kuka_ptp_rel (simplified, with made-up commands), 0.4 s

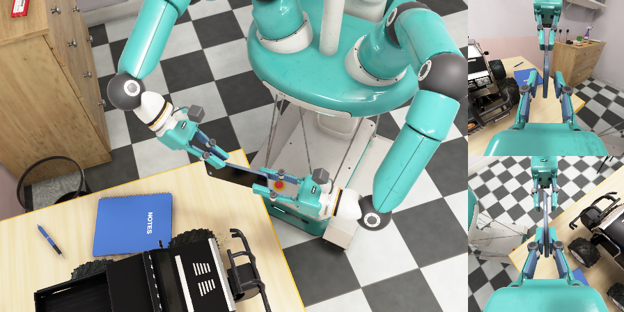R joints -5 51 56 28 80 80, 595 -22 258, -13 73 -67, 99 17 0, 8. L joints 14 52 89 75 77 37, 579 72 213, 17 -99 0, -99 -17 0, 30. Torso joints 503. Camera 1002 325 1083, -43 -33 -84, -50 86 -8

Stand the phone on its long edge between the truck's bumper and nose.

R: PTP_REL {A1 -0.32, A2 -0.65, A3 1.07, A4 0.43, A5 -3.04, A6 2.39}
R: GRIP(0.0)
L: PTP_REL {A1 6.19, A2 -1.37, A3 -2.00, A4 -5.07, A5 4.88, A6 1.99}
